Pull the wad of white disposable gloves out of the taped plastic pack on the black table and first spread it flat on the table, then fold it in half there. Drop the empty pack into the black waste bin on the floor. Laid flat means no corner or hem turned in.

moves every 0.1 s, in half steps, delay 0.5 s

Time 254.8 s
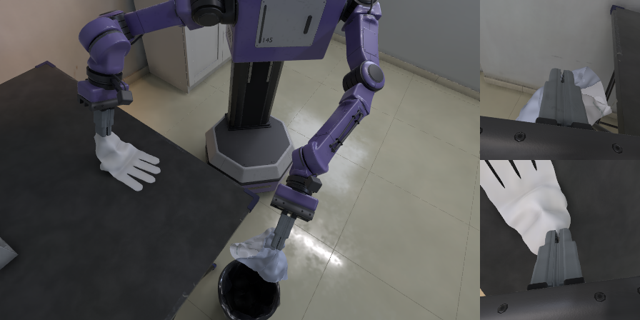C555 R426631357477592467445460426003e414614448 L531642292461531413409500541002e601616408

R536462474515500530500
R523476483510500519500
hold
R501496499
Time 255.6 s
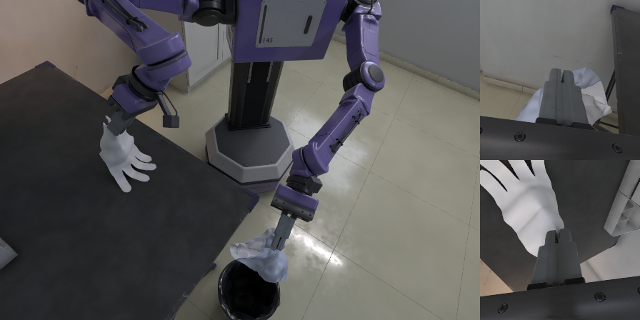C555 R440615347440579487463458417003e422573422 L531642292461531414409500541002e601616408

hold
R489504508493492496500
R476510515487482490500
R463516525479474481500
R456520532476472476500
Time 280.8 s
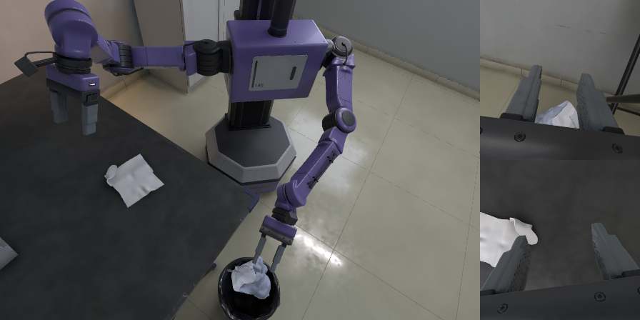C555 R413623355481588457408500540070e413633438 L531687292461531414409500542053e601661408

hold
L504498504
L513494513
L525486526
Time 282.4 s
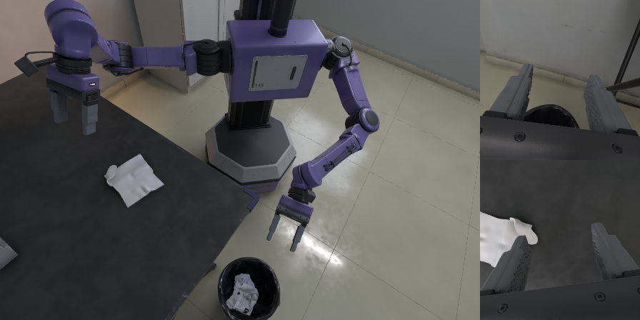C555 R413623355481588457408500540070e413633439 L544680306461531413409500541060e626663412

hold
hold
hold
hold
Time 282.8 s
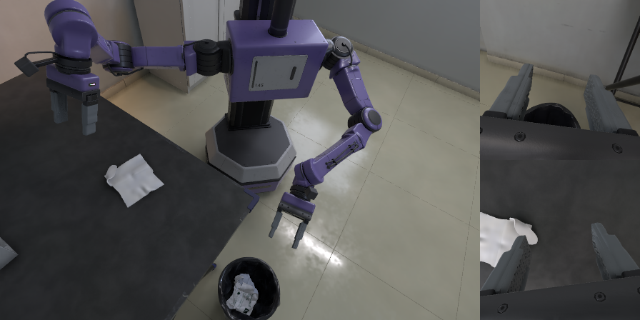C555 R413623355481588457408500540070e413633439 L545679307461531414409500542060e627663413

hold
hold
hold
hold
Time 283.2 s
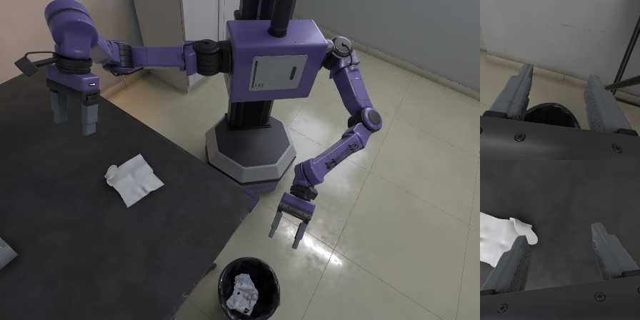C555 R413623355481588457408500540070e413633439 L545679307461531414409500542060e627663413

hold
hold
hold
hold
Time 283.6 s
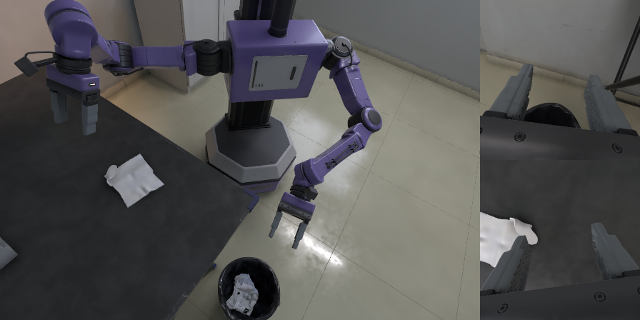C555 R413623355481588457408500540070e413633439 L545679307461531414409500542060e627663413

done
